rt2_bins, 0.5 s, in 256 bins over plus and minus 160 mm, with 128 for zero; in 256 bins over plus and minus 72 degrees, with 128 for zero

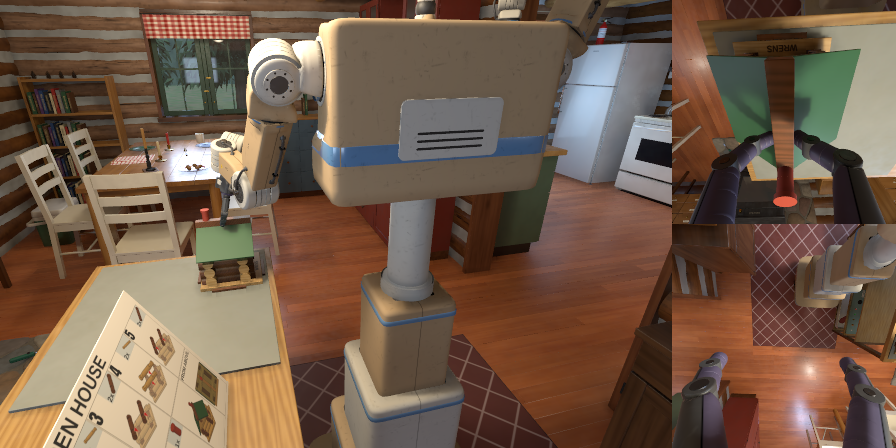R 284 -377 559, 0 0 -100, 0 100 0, 126, tips 0 -74 146, 0 74 147. L 403 438 194, 0 25 -97, -100 0 0, 15, tips 0 16 145, 0 -16 146. Base. Camera -702 347 635, 89 -22 -40, -24 -97 -1

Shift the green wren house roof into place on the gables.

0 128 128 128 128 128 128 0 128 128 128 128 128 128 128 129 119 128 126 128 254 128 128 128 128 128 128 128 128 128
